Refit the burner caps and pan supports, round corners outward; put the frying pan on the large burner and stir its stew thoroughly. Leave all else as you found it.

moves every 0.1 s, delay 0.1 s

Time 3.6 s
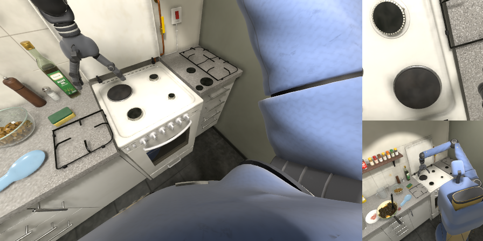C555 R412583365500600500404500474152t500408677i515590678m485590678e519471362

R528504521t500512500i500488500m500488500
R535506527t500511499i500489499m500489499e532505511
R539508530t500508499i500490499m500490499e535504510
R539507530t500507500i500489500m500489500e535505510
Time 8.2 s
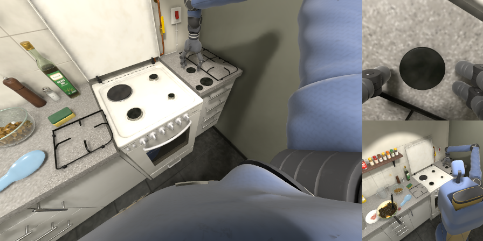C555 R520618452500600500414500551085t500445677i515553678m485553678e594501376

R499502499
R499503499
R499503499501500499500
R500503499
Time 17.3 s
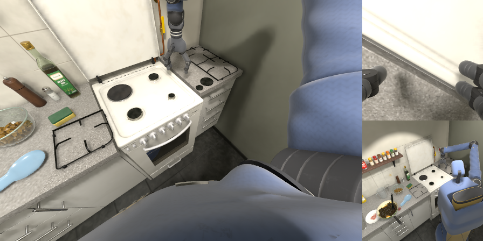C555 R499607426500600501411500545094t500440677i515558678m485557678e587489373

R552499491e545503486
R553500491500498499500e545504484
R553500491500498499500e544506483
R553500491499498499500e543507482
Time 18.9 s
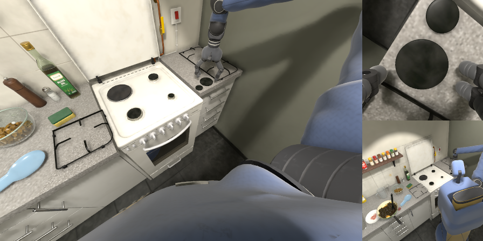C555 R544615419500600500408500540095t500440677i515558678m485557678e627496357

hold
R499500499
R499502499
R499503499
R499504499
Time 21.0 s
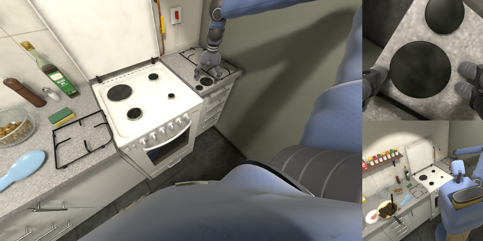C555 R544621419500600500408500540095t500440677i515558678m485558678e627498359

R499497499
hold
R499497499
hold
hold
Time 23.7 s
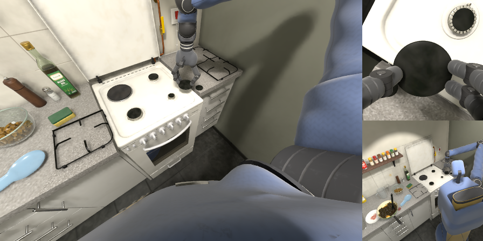C555 R506608396501600500408501540059t500461678i515543679m485543679e605487365

R454499469e462498512
R454499469e462499511
R454499470e461499509
R455499470e460499508
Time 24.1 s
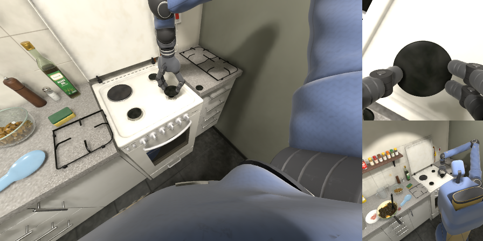C555 R486609383502600500408502540059t500461678i515543679m485543679e587484370

R454499469e458500507
R454498470e457501506
R454499470e455501504
R455499470e457502503
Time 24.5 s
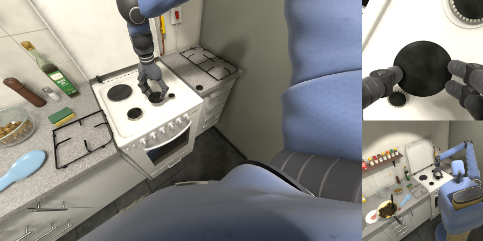C555 R465609370502600500408502540059t500461678i515543679m485543679e567483373

R455499470500500500500e455503502
R455500470e454503500
R459507473e458507500
R467514478e465512502
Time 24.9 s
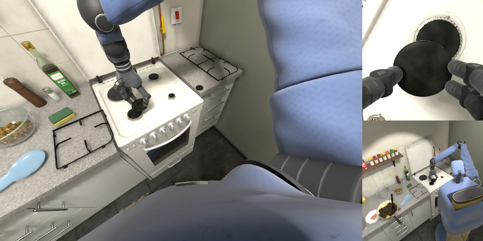C555 R445610357502600500408502540059t500461678i515543679m485543679e545482374

R481517487e479515505
R494517495e492514506
R500510499e500509504
Re502504502
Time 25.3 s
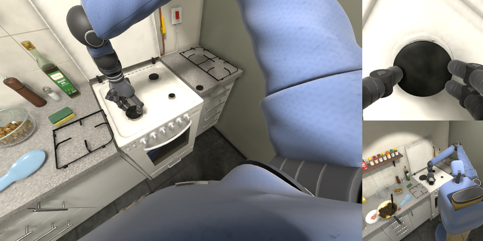C555 R439618353502600500408502540059t500461678i515543679m485543679e534487375

hold
R499498498
hold
hold
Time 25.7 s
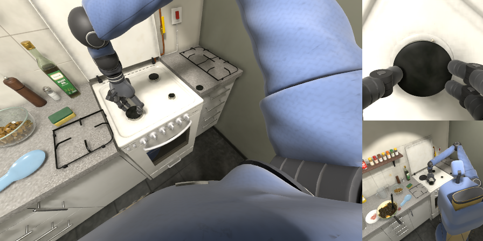C555 R439617353502600500408502540059t500461678i515543679m485543679e534488375

R500499499
R501499499
hold
hold
hold
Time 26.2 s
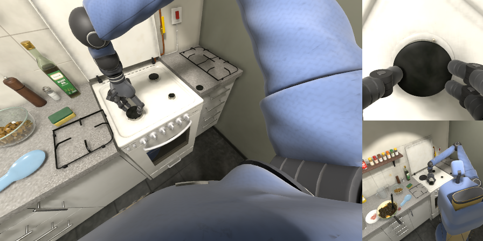C555 R439618353502600500408502540059t500461678i515543679m485543679e534488375

R499501498499500500500
R500503498499500499500
R500504499
R499503499
R500502498
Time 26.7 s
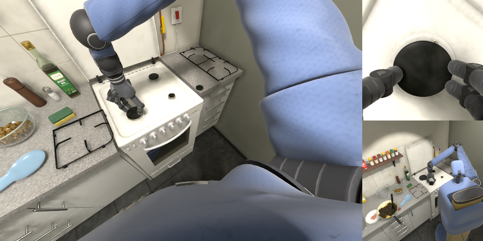C555 R439619353502600499408503540059t500461678i515543679m485543679e534489375

R501502498
R500502498
R499502498
R499502499
R500502500
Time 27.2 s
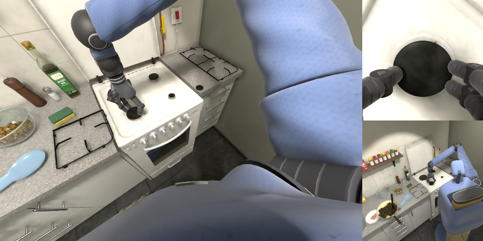C555 R439619353502600499408502540059t500461678i515543679m485543679e534489376

R499502500
R498502499
hold
R499502498
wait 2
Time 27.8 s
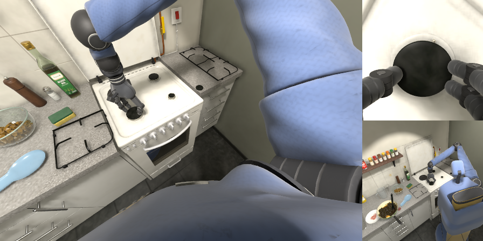C555 R439619353502600499408502540059t500461678i515543679m485543679e534490376

R500501499t500513498i500491499m500491499
R500499499t500501500i500500501m500500501
Rt500498500i500502500m500502500
R499498498t500496500i500503500m500503500
Rt500495500i500505500m500505500
R499497499t500489499i500508499m500508499
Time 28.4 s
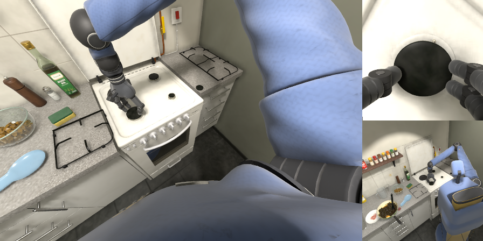C555 R439619353502600499408503540063t500459678i515545679m485545679e534489376

Rt500486499i500511499m500511499
Rt500489499i500507499m500507499
Ri500502500m500503500
hold
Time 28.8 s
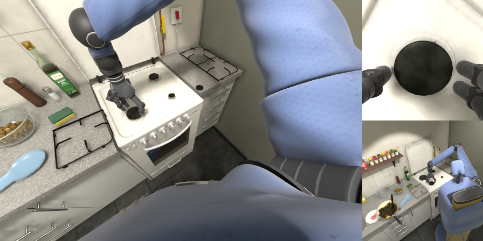C555 R439618353503600499408503540086t500446677i515554678m485554678e534489375

R500497499t500504500i500496500m500496500
R500489499t500512500i500488500m500488500
R501480500t500512500i500488500m500488500e508488496
R509473504500502500500t500512500i500488500m500488500e517483494
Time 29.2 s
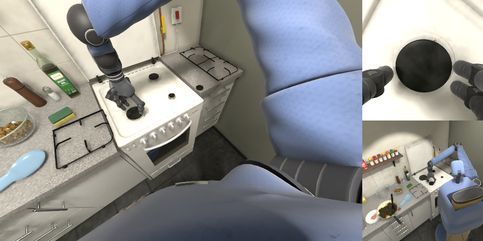C555 R439615353503600499408503540073t500452677i515547678m485547678e535488375

R519471509500503500500t500502500i500498500m500498500e529484496
R531481517500504500500t500509499i500493499m500493499e540492500
R540494522500505500500t500502500i500499500m500499500e545500503
R544500524500506500500t500509498i500493499m500493499e548504503
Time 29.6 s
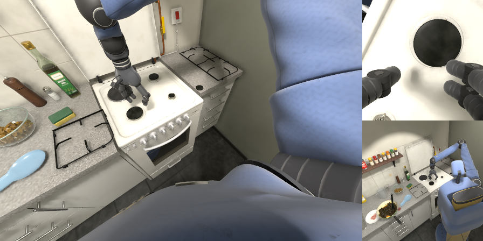C555 R450606359502600499410502544055t500461676i515539678m485539678e547481373

R543500524500506500500t500499500i500498500m500498500e547505502
R542500523500505499500t500505499i500496499m500496499e544504500
R543500523501505499500t500497501i500501500m500500501e544504498
R544500523501506500500e546507497
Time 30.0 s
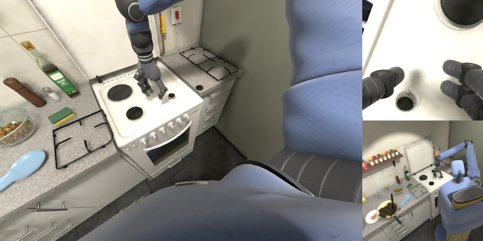C555 R470607370501600499415502552048t500465676i515535677m485536677e568482373

R543499524500506500500e545507495
R543500524500506499500e543507494
R542500524501506499500e541508493
R543500524501506500500e542508491
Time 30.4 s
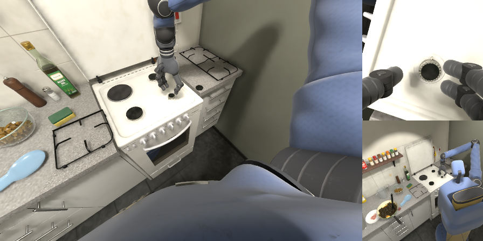C555 R489607381501600499420501560052t500462677i515536678m485536678e588485371

R543499523501505500500e541508489
R544499523501506499500e538509489
R543500524501506499500e536510489
R542500524501505500500e535509488
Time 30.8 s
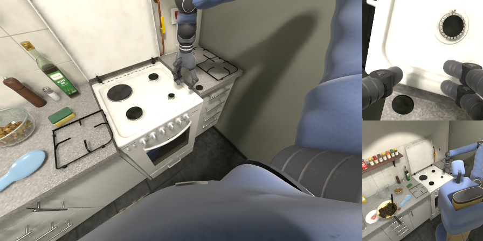C555 R509607392500600499426500567052t500462677i515536678m485536678e607488365

R542501523501505500500e533510488
R538505521501505499500e527512491
R532511517500505499500e521514494
R518514509e511512499
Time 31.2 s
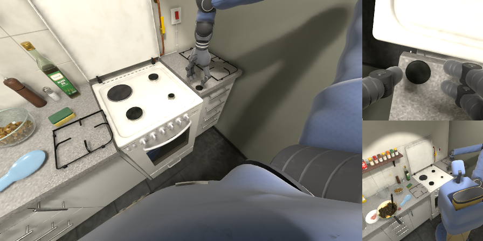C555 R527610402499600500431500572052t500462677i515536678m485536678e621493360

R506514502
R500508499
hold
R499498499501500500500
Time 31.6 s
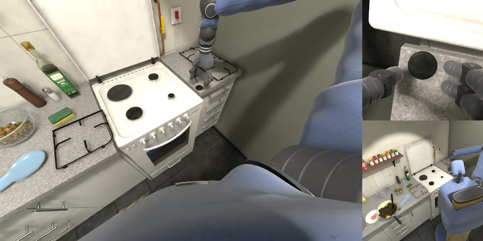C555 R531615404500600499432501573052t500462677i515537678m485536678e624496360

hold
R499499499
R498501499
R498503499500501500500
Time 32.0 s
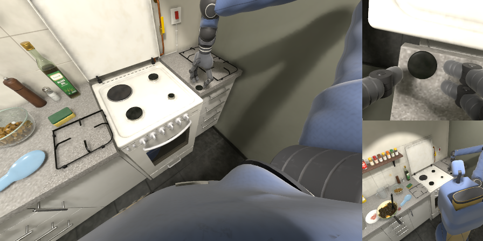C555 R531615404500600500432500573052t500462677i515536678m485536678e624497360

R498503499
R499503499501501500500
R499504500
R499504500
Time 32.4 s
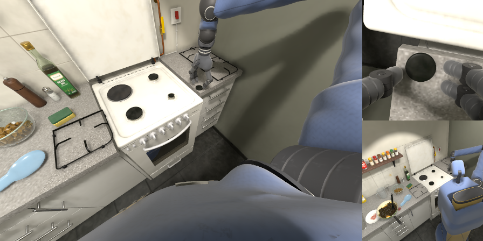C555 R530617404500600500433500574052t500462677i515537678m485536678e624498361

R498503499
R499503499500501500500
R499503499
R499504499
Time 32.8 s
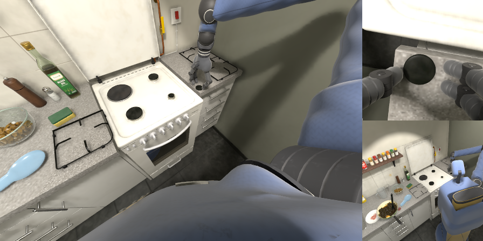C555 R530620404500600500434500575052t500462677i515537678m485536678e624499362

R499504499
R500503498
R499498499
R499498499
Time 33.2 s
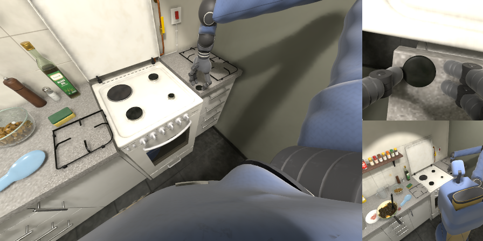C555 R530621404500600501434499575052t500462677i515537678m485537678e624500362

hold
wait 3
R500499498
R500498498
R500497499
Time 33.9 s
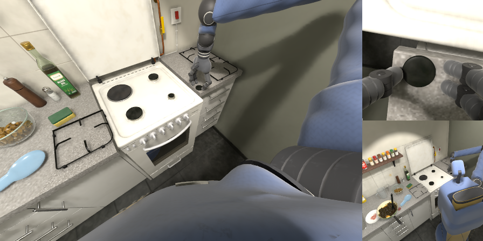C555 R530621404500600500434500575052t500462677i515537678m485536678e623500362

R499497499
hold
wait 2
Rt500508502i500494502m500494502
Rt500513499i500489498m500487497
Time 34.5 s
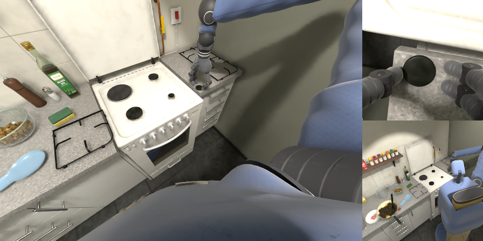C555 R530621404500600500434500575052t500462677i515537678m485536678e624500362

Rt500514499i500488498m500486497
Rt500516497i500487497m500486496
Rt500514497i500490498m500489497
Rt500513498i500490498m500488497
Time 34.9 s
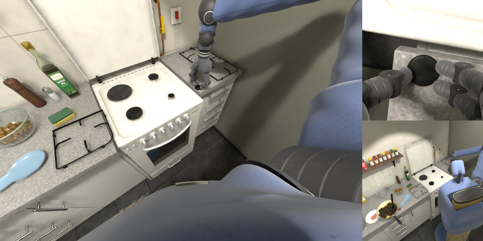C555 R530621404500600500434500575025t500477676i515525676m485524677e623500362

Rt500512498i500489497m500487495
hold
Rt500514497m500487495
hold
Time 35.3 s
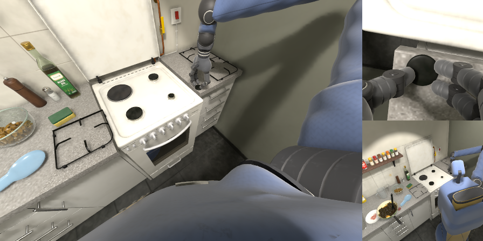C555 R530620405500600500434500575023t500478678i515524677m485523677e623500362

hold
hold
R500492498
R498482498
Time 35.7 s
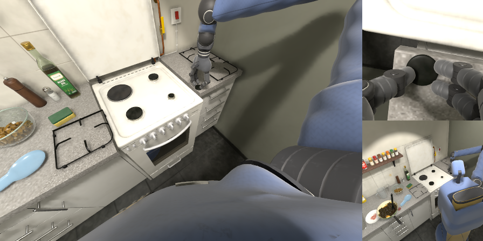C555 R530620405500600500434500575023t500478678i515524677m485523677e623500362

R489473494501498500500
R478470489500495499500e484482501
R465481484499493498500e471483509
R456493482499491498500e462489515
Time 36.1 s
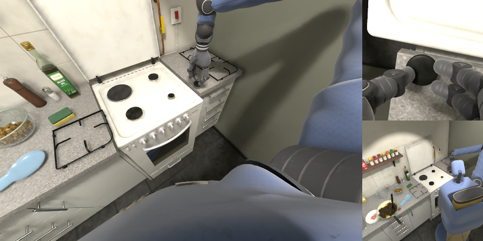C555 R525610402500600500431500573022t500478679i515524677m485522676e620494361

R453499480498490498500e458493517
R453498480499490499500e459494515
R453498479499490499500e458495514
R455500479498491499500e458497513
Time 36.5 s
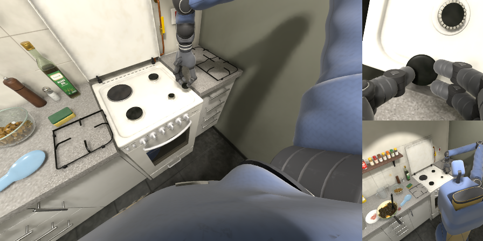C555 R505609394503600499421503562022t500478679i515524677m485522676e602489368

R460508482499492499500e462503513
R469515487499494500500e470508512
R483518492499496500500e483511509
R494516496e495510506
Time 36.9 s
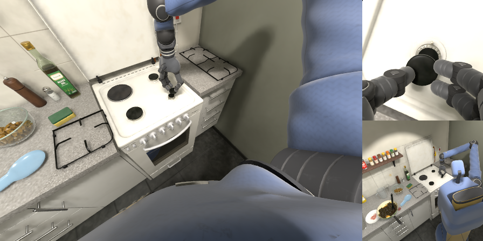C555 R488613387506600497414506551022t500478679i515524677m485522676e584488374

R499508498e502508504
Re503505502
hold
hold
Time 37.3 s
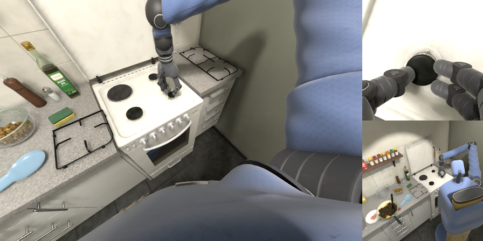C555 R487617386505600497414506550022t500478679i515524677m485522676e582491375

R499499499
hold
R499501499500500501500
R499504499501501502500
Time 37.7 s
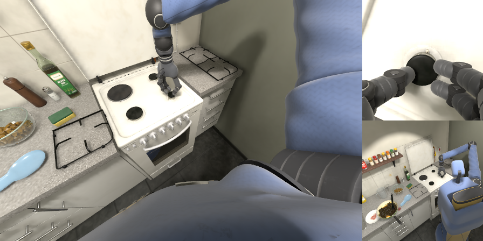C555 R487617386505600497414506550022t500478679i515524677m485522676e582491375

R499505499
R499504499
R499503499
R500503498
